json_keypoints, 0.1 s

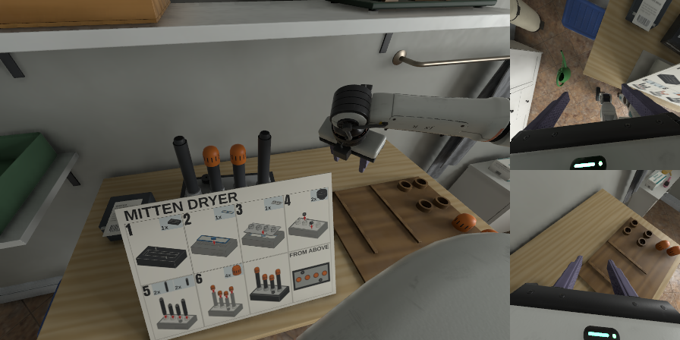R 393 -513 188, 16 -54 -82, -96 -28 0, 61. L 381 260 276, 0 0 -100, 20 -98 0, 128. Base. Head -32 42. Camera 141 -44 574, 63 -39 -67, -53 -85 0
{"right": {"points": [374.1, -447.5, 287.3, 431.8, -501.3, 188.3, 354.4, -524.0, 188.4]}, "left": {"points": [380.7, 259.9, 395.7, 395.2, 187.4, 275.6, 365.9, 332.4, 275.7]}, "base": [0.0, 0.0, 0.000], "head": [-0.559, 0.734]}

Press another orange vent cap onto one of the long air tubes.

{"right": {"points": [366.2, -479.2, 271.0, 414.7, -544.3, 173.8, 334.6, -554.3, 174.1]}, "left": {"points": [380.9, 259.8, 395.5, 395.3, 187.4, 275.4, 366.1, 332.5, 275.6]}, "base": [-0.1, 0.0, 0.000]}
